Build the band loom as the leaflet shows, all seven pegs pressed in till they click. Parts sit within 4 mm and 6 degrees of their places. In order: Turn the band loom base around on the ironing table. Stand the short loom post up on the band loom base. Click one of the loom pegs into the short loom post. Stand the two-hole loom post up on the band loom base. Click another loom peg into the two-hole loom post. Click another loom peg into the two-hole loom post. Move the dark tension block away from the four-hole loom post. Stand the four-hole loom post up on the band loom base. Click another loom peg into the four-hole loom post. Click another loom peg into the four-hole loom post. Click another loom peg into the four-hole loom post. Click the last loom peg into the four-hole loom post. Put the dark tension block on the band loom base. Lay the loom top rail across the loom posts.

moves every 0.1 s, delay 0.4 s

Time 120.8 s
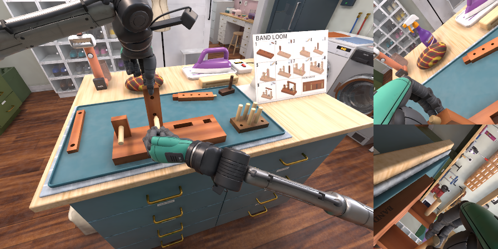C540 R480575336466506594408517465004t516537624i525557626m506555625r490543556l478542550e597577274 L473552357500600500528500404014t515471625i523442625m507442626r490457556l478458551e408521288 E496533

R498499505
R498499505
Rt500514495i497486494m500496497
R500500501t499514495m500497498
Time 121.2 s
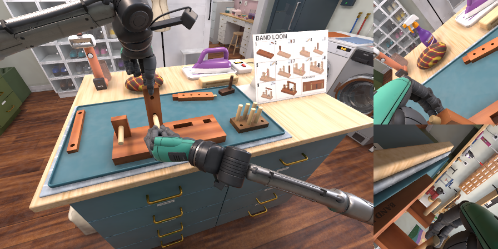C540 R480575337462502592409518462004t516537624i525558626m506554625r490543556l478542550e598575274 L473552357500600500528500404014t515471625i523442625m507442626r490457556l478458551e408521288 E496533

Rt499516494i497485493m500496497
Rt499514495i497486494m500496498
Rt499515495i497485495
R499500502i497485495 L500500500
